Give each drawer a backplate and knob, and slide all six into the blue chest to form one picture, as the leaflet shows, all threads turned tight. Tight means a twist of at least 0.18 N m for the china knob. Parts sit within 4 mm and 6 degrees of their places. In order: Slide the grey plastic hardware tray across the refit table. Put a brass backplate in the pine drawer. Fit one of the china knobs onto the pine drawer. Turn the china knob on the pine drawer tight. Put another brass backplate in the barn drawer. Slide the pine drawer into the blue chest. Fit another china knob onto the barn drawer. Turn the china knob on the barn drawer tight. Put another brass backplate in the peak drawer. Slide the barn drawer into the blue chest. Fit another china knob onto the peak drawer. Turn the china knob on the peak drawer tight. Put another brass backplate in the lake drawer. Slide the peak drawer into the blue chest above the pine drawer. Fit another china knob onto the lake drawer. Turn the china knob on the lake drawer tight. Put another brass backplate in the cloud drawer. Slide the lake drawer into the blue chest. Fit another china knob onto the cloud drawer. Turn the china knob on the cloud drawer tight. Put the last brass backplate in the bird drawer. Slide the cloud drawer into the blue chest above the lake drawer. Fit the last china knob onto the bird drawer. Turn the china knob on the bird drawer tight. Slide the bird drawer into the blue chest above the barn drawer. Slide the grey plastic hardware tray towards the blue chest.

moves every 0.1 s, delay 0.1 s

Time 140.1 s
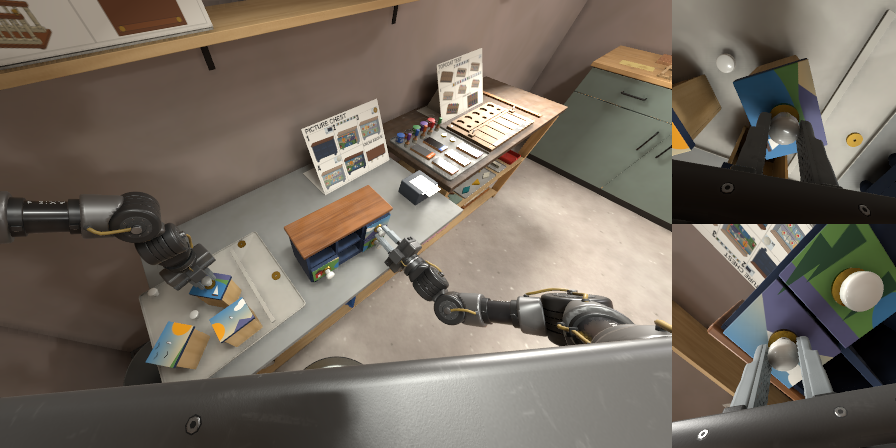C554 R534654354444499583457586472026e616616276 L404660312500600501563500578026e361553289

R499502501499500501514 L499502500
L499500500
L499493500499497500500
R499501501499500500500 L501483501499491500500
R503500495501499496500 L508467504500476500500
R508500488503498490500e513489501 L516455506500461500500
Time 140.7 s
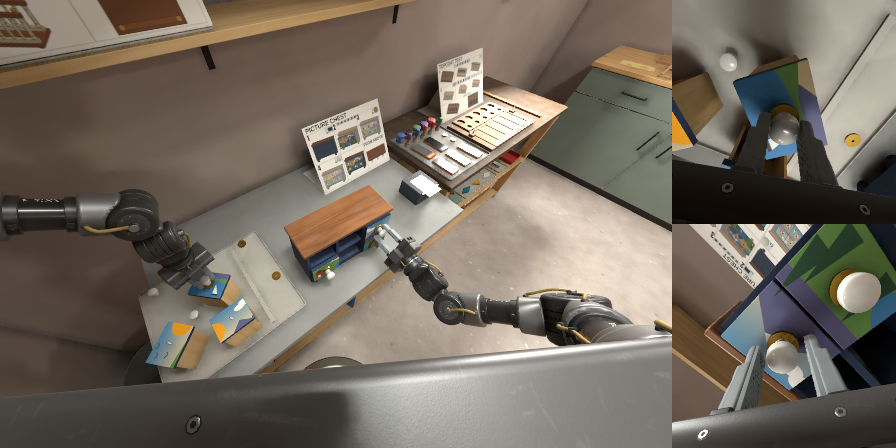C554 R534654354444500583457585471040e617616275 L404657311500600499559501581026e361551288

R513501479506495479500e523480501 L524449509500448500500e510470511
R516500475510492467500e530471502 L528450512500441500500e516470515
R513494475514489459500e533463503 L530455514500438500500e519473516
R508486477517485454500e532459506 L529460514500437500500e520476517
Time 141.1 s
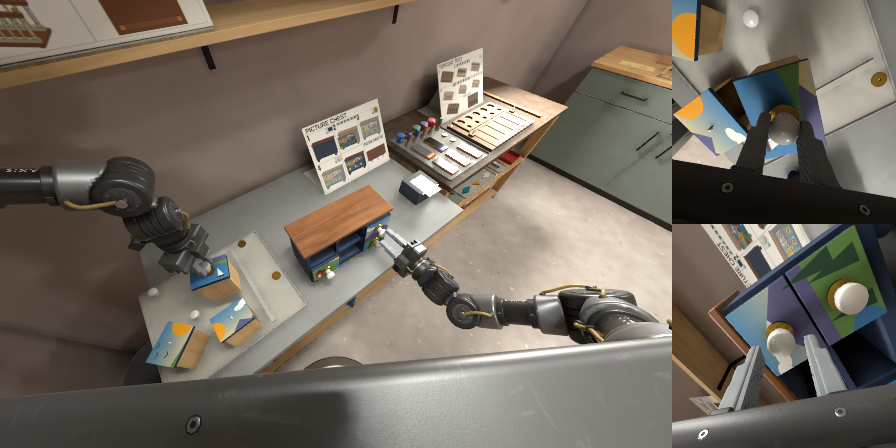C554 R538654348440509580482595476040e624609276 L412639315500600500500500600026e364541292

R502481481519482454500e528457509 L528465513500437500500e521479516
R499479485519480455500 L527467512500437500500e525475516
R497479487520477456500 L528469513500437500500e526470515
R498480489520475457500 L529471513500437500500e527473514
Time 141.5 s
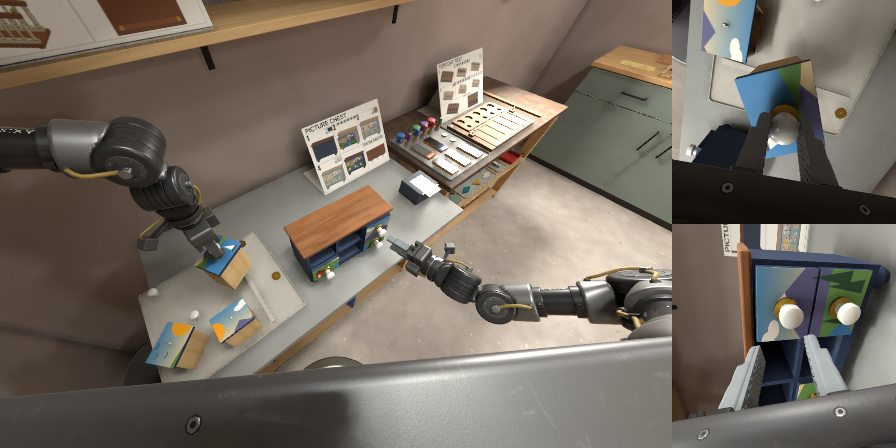C554 R540648340435529570543590503040e635593278 L423625320500600500425500566026e372532298

R498481490521472458500 L530472513500437500500e526478513
R497482490521470460500 L530473513500436500500e530476512
R496482490520468461500 L530475514500436500500e530476511
R496483490519467463500 L531477514500436500500e529482511
